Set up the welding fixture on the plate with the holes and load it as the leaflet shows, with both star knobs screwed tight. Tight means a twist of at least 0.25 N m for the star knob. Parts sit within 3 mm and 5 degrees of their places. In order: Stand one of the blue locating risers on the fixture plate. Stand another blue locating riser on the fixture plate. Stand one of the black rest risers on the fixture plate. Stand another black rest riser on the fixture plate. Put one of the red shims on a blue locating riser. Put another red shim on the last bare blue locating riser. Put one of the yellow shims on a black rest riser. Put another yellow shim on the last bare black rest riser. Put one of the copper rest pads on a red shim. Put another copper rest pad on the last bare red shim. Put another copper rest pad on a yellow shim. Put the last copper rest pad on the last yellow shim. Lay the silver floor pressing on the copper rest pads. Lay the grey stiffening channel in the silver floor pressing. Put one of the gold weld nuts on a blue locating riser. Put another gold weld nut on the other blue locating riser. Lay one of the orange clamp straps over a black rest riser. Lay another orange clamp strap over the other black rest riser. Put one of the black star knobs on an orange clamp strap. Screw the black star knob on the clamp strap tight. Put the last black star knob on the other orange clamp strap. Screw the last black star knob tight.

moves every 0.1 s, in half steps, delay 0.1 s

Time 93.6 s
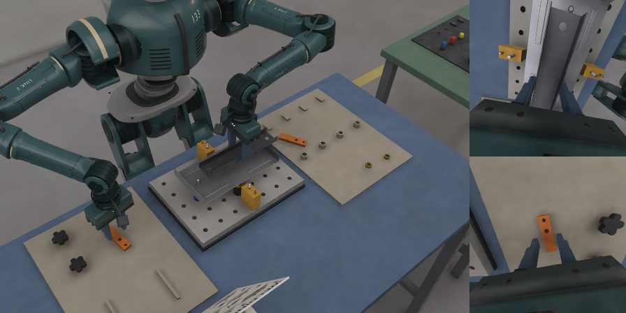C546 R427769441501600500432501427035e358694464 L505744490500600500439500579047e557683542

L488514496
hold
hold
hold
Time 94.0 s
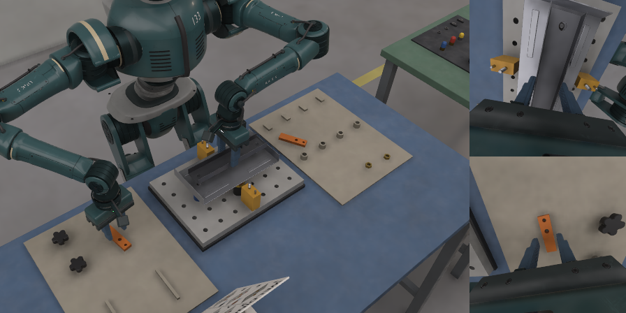C546 R427769441501600500432501427035e357695464 L500748488500600500439500579047e554685539

L498508498502500500500
L496518498502498500500
L496524498
L498526500
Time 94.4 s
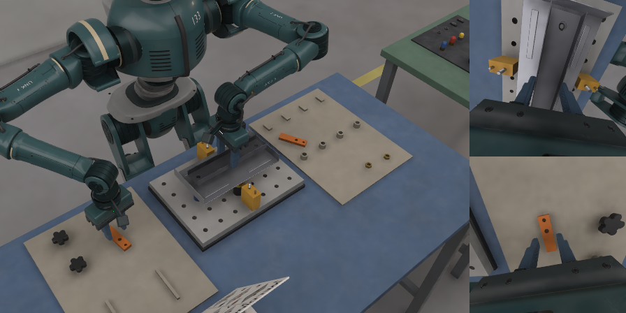C546 R427769441501600500432501427035e357695464 L500749488500600500438500579047e554686538

L500526500
L500522500
L500512500
hold
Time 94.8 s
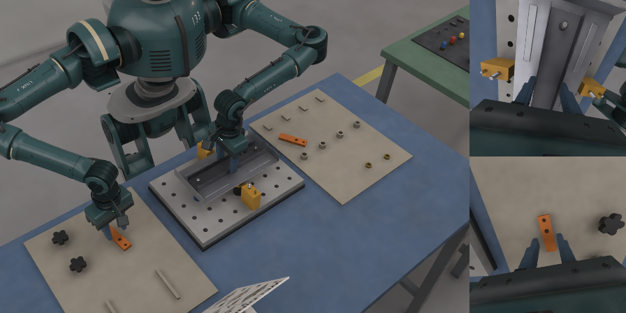C546 R427769441501600500432501427035e357695464 L500754488500600500438500579047e554689538

hold
L500502500500500500514
L500502500500500500511
hold
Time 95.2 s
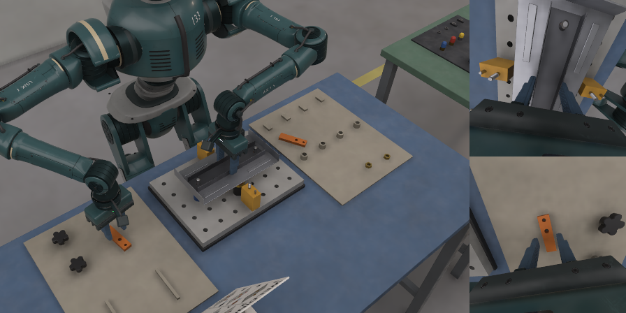C546 R427769441501600500432501427035e358695464 L500755488500600500438500579049e554689538

hold
L500490500
L500470500
L520454504500498500500
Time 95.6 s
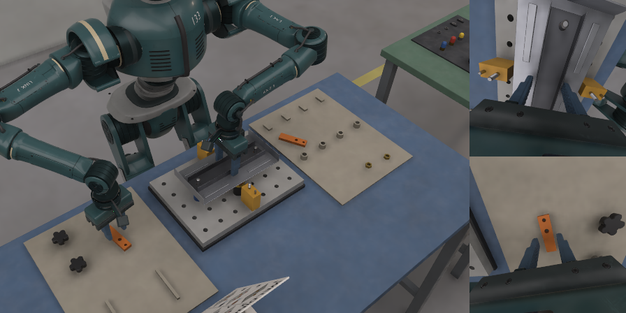C546 R427769441501600500432501427035e358695464 L500755488500600500438500579058e554689538

L556450515500494500503
L588460521500486500494e549474561
L606478527502478500500
L612494527502470500488
